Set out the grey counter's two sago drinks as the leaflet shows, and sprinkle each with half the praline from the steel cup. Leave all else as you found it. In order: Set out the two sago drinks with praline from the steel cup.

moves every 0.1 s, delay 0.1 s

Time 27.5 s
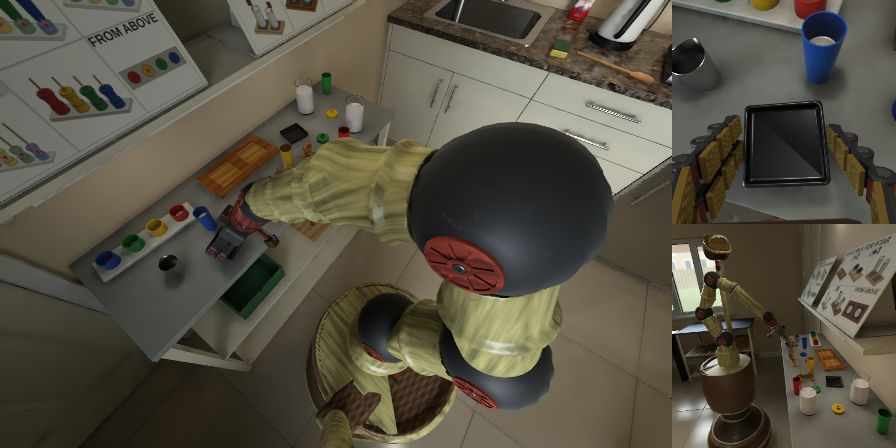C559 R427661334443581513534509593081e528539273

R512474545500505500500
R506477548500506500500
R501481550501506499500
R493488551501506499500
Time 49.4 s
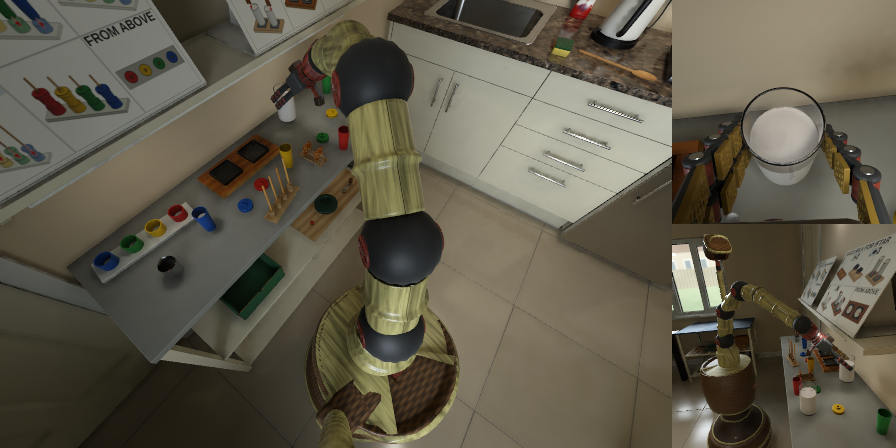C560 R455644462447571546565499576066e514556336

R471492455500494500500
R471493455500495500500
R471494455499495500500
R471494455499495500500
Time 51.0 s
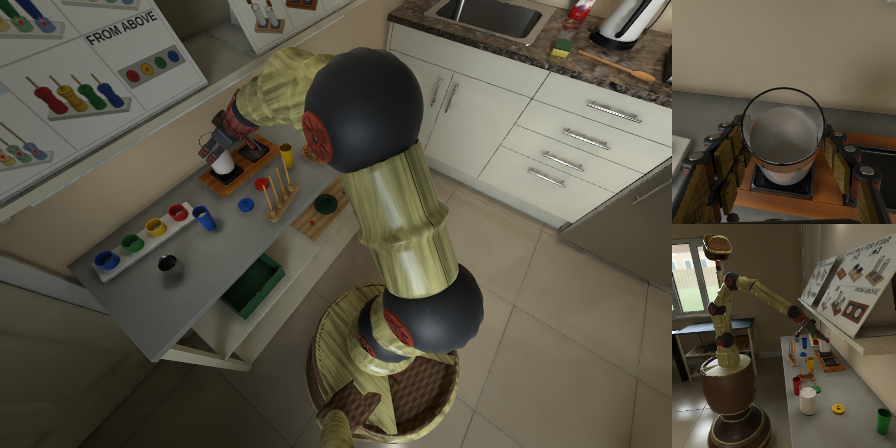C559 R412643399437571532544499590066e508543302

hold
hold
hold
R502497499
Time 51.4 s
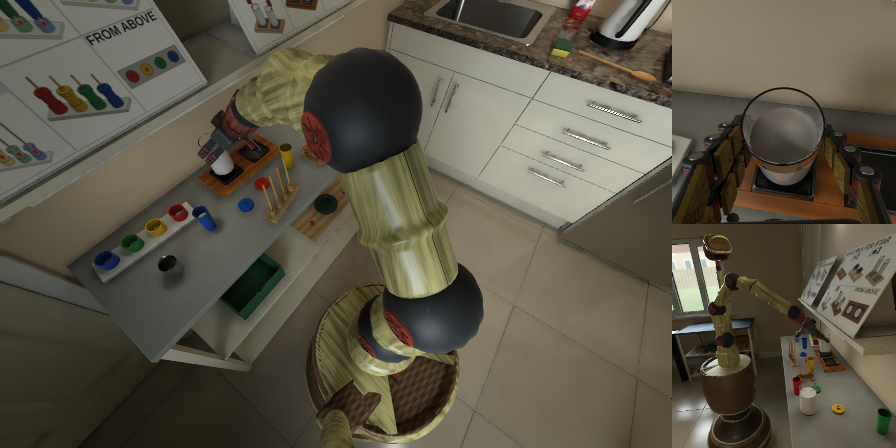C559 R411643399437571531544499590066e508543301

R502497500
R503497500
hold
R502497500
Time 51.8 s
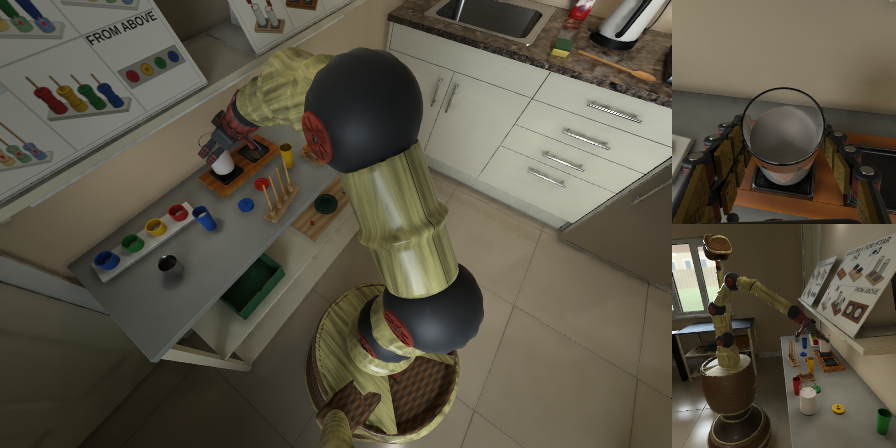C559 R412643399437571531544499590066e508543301

hold
hold
R502501499
R502505499
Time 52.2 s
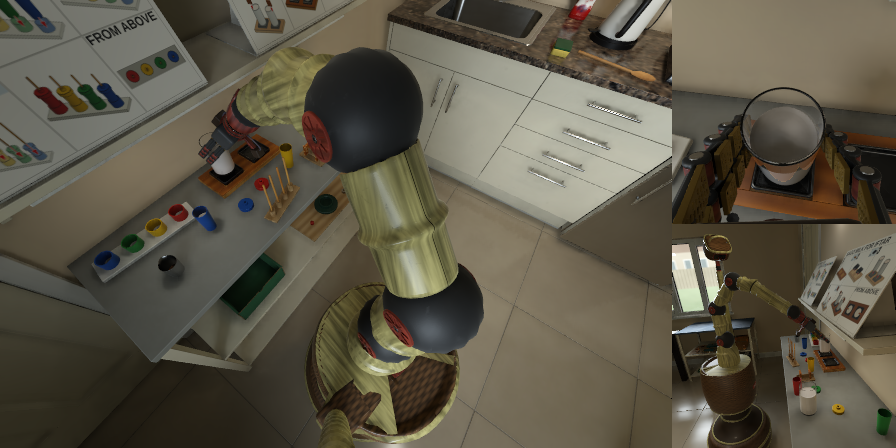C559 R412643399437571531544499590066e508543301

R502507500
R502506500
R502504499
R501503499500500501517
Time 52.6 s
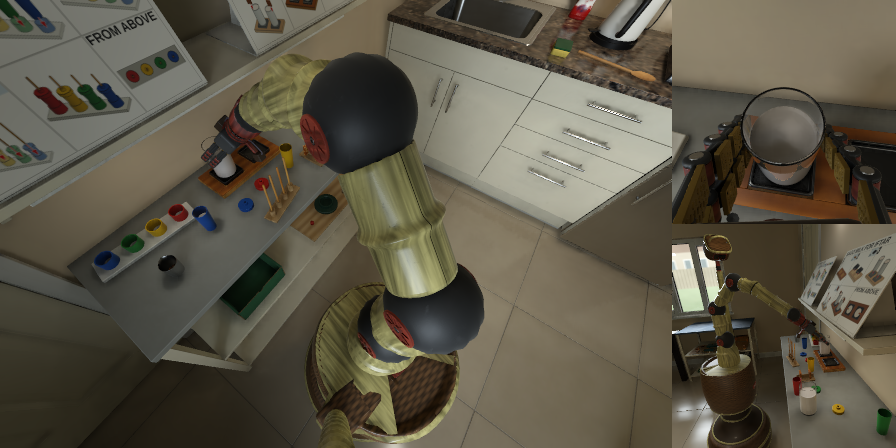C559 R412647399437571531544499590066e508544302

hold
hold
hold
hold
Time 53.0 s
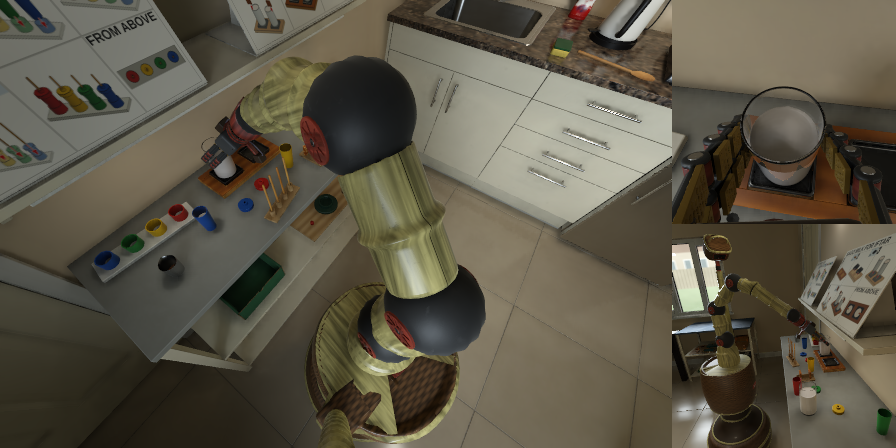C559 R412647399437571531544500590069e508545303

hold
hold
Re494495508
hold
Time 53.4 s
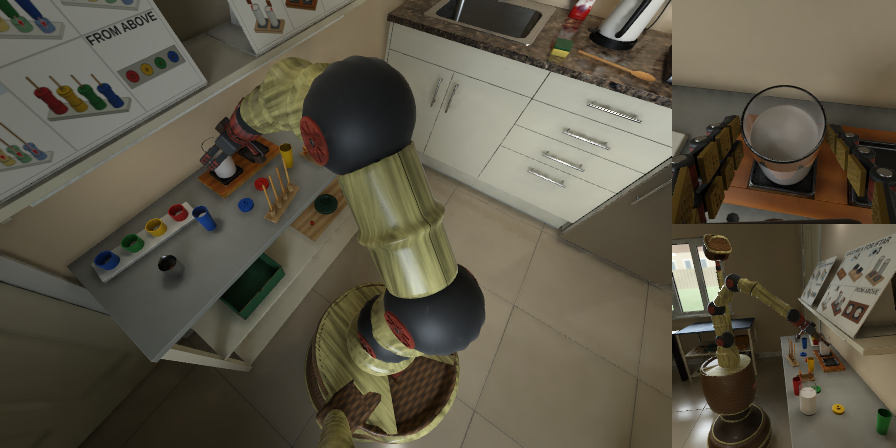C559 R412647399437571531544500590083e507545303

hold
hold
hold
R506491497
